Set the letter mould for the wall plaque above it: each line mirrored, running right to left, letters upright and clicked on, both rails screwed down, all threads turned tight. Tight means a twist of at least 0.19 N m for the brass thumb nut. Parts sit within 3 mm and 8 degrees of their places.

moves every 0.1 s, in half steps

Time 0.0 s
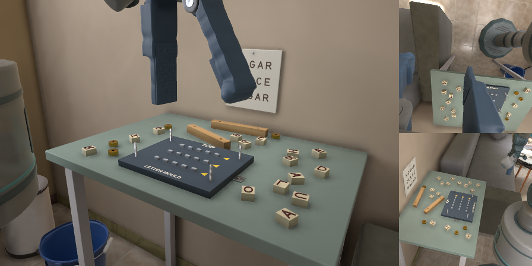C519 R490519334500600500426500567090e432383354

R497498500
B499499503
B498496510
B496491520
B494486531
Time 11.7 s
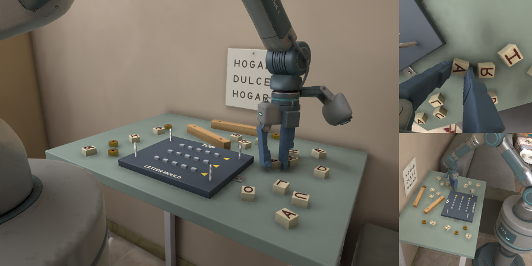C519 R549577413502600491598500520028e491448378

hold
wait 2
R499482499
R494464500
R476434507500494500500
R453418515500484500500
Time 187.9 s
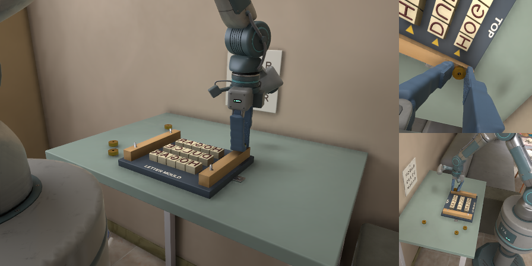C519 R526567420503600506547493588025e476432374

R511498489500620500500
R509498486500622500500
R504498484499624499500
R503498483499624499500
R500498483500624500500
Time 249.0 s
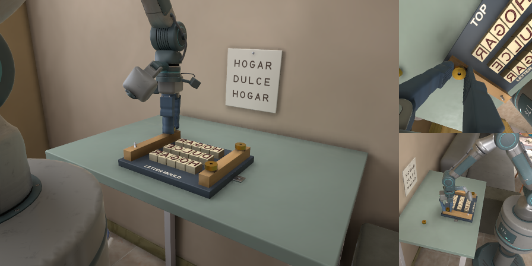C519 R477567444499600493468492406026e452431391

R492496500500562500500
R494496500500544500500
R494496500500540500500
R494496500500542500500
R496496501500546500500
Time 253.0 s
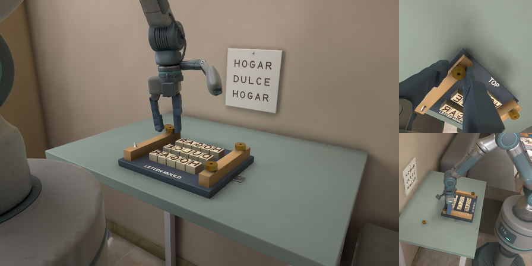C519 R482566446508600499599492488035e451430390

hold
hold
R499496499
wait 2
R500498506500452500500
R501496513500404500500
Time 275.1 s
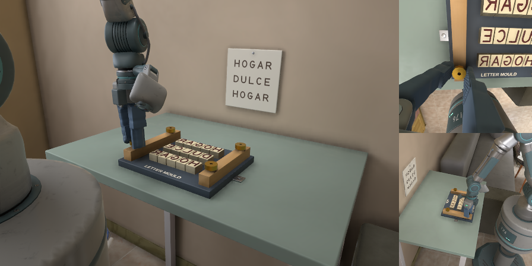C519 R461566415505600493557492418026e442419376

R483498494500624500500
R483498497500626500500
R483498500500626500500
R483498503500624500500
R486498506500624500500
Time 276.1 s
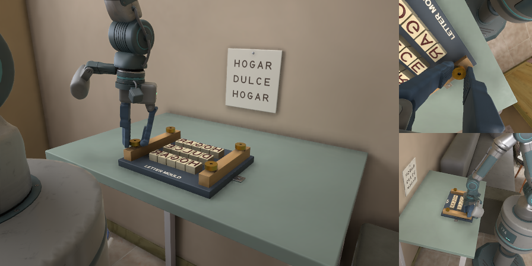C519 R456566418492600500400492501026e443419375

R503498511501624501500
R506498511500626500500
R508498509500626500500
R510498507501620499500
R508498503501590499500
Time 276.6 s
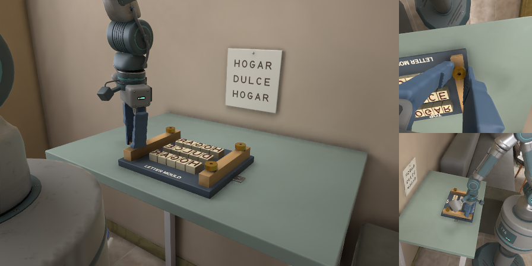C519 R458566421496600507455493589026e443419375

R504498501501560499500
R503498500501542499500
R501498499501538499500
R501498499501538499500
R501498499501538499500
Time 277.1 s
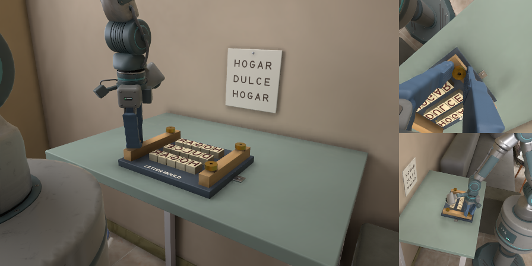C519 R459567421500600508496492600026e443419375

R503498497501538499500
R503498497501536499500
R503498497500536500500
R501498496500538500500
R501498496501538499500
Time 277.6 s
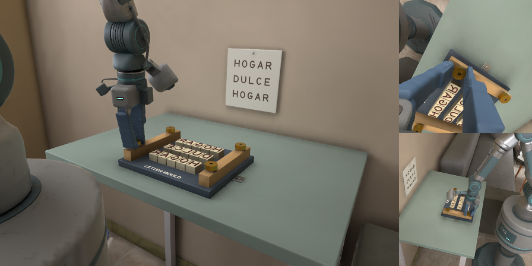C519 R460567421503600507529492595026e442419375

R501498496501536499500
R501498496500540500500
R504498493500564500500
R506498492501592499500
R506498489501612499500
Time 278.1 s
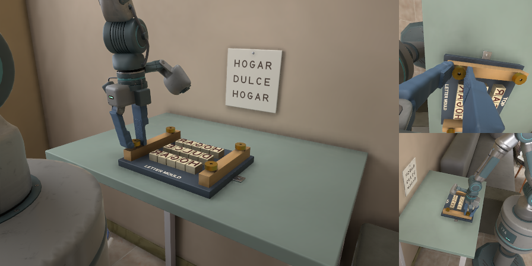C519 R462567420506600505572492569026e442419375

R504498484500620500500
R502498487500598500500
R500498492500562500510
R499498496500530500509
hold
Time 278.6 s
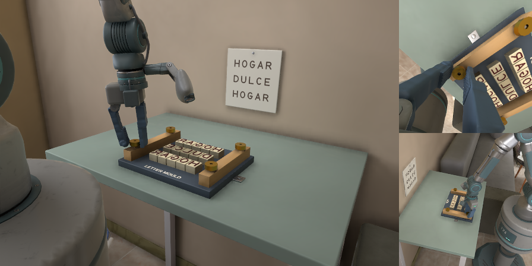C519 R463567418508600500600492506035e442419375

R497498497
hold
hold
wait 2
R499496504500452500500
R498496510500406500500
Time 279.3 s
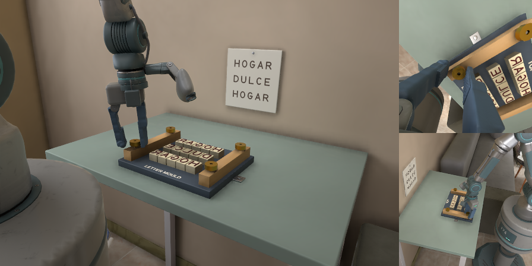C519 R463566419508600502597492525035e442419375

R494494514500380500500
R491496514500378500500
R487496510500378500500
R484498507501380501500
R483498503501380501500
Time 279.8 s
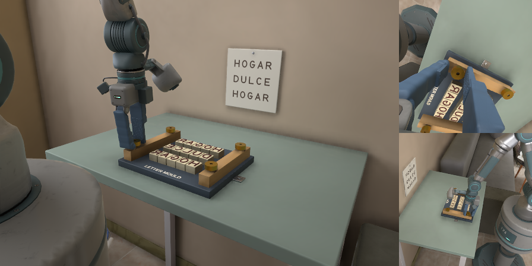C519 R460566422502600507526493596035e442419375

R483498500501382501500
R483498497500380500500
R482498493500378500500
R483498489500376500500
R486498486500376500500
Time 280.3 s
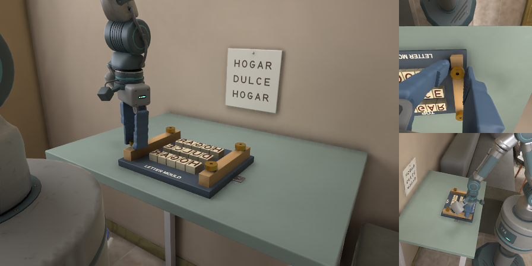C519 R456566421496600505429493570035e442419375

R489496483499376501500
R490498482499376501500
R496498482499376501500
R499498482500376500500
R504496482500376500500
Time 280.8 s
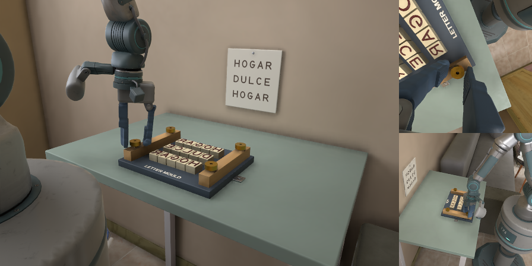C519 R455566417494600498405493469035e442419375

R507498482500376500500
R510498485499376501500
R513498487499376501500
R516498490499376499500
R516498493501376499500
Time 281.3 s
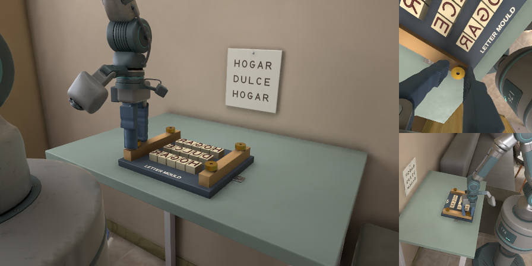C519 R459566414499600493484493402035e443419375

R514498497500376500500
R516496502499376499500
R516498504500376497500
R513498507501378499500
R508498509500404500500
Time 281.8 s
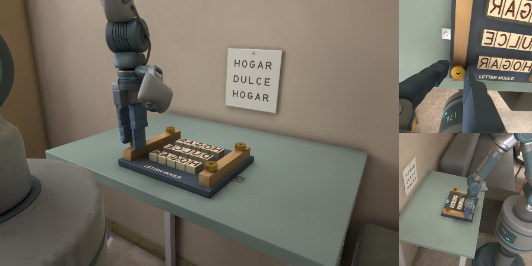C519 R462566415505600496579493439035e442419375

R501496507500440500480
R499498504501472499500
R497498500501490499500
hold
hold
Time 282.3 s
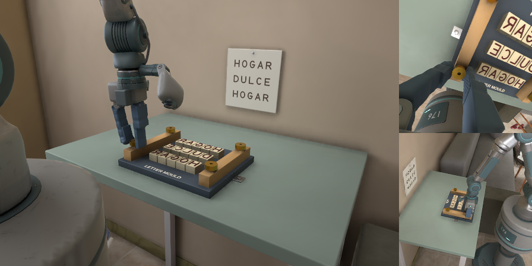C519 R462566416507600496589492455026e442419375

hold
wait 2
R494498494500548500500
R490498490500598500500
R486498489501624501500
R485498490501624501500
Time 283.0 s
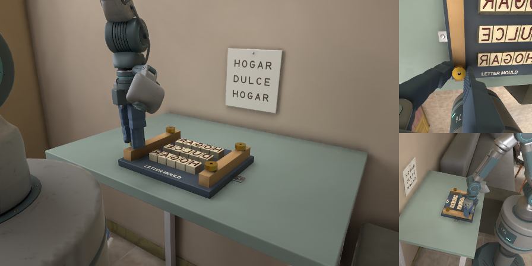C519 R461566415504600494553492416026e442419376

R483498494500624500500
R483498497500624500500
R483498500501624501500
R484498504501624501500
R486498506501626501500
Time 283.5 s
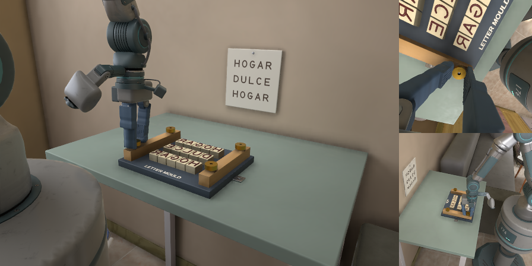C519 R458566415497600493450493414026e443419376

R487498510500626500500
R491498511500624500500
R493498513501624499500
R496498513503624500500
R498498513501624499500
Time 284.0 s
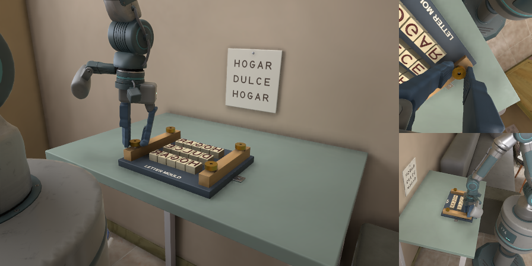C519 R456566418493600500400493506026e443419376

R503498511501624499500
R506498511501624499500
R508498509501624499500
R511498506501624499500
R511498503501622499500
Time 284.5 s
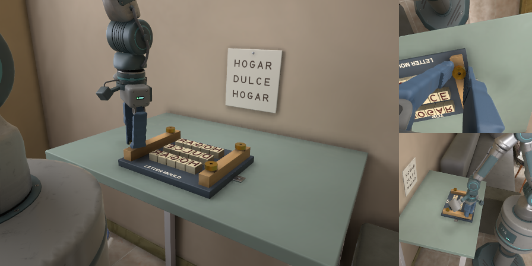C519 R458566421497600506459493591026e443419375

R511498500500620500500
R511498497500618500500
R511498494499618499500
R510498490499618499500
R509498489499618499500
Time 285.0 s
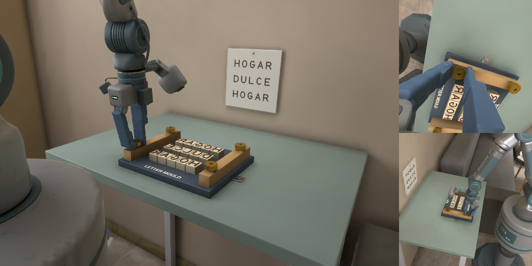C519 R461566421504600506558493581026e442419375

R506498489500598500500
R502498490500568500500
R500498492499548499500
R499498493499542499500
R499498493500540500500
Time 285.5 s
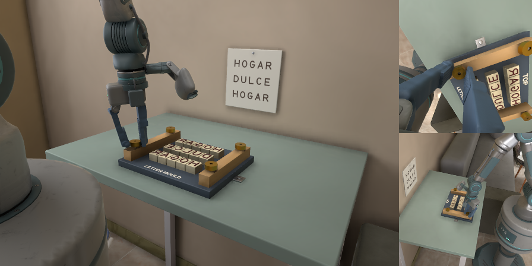C519 R463567419507600502595493532026e442419375

R499498493500540500500
R499498493500536500500
R499498493500532500510
R499498496500522500509
hold
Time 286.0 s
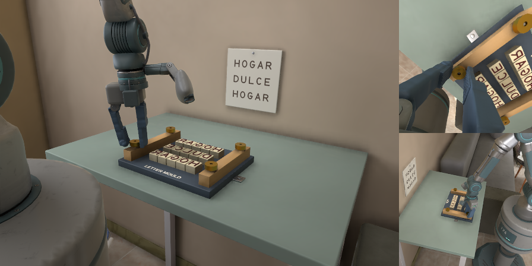C519 R463567418507600500600493503035e442419375

hold
hold
hold
R499496504500450500500
R498496510500402500500
R496498516500376500500
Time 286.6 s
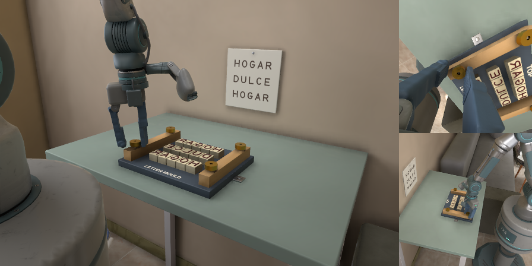C519 R463566419507600502594493533035e442419375

R491498514500376500500
R487498510500378500500
R484496507501380501500
R483498503501382501500
R482498501503382500500
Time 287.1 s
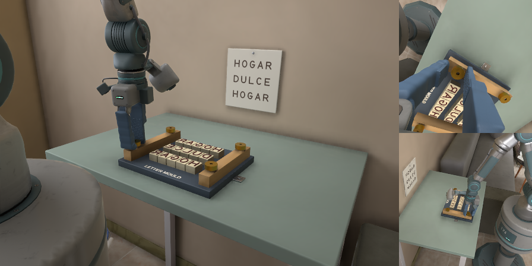C519 R460566422501600506518494598035e442419375

R480498497501380501500
R482496493500376500500
R485498490500376500500
R486498486501376501500
R489498483500376503500
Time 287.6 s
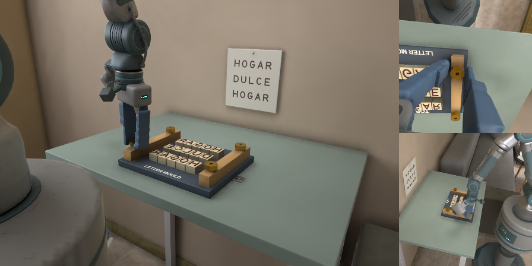C519 R456567420495600504422493563035e442419375

R492496483500374500500
R496498482500376500500
R497498480500376500500
R503498480500376500500
R507498482500376500500
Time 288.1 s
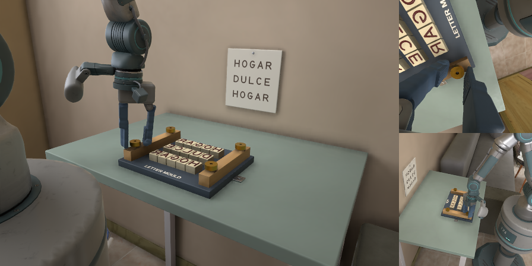C519 R455566416494600498409493460035e443419375

R510498485499376499500
R513498487499376499500
R513496490499376499500
R516498493500378500500
R517498497500378500500
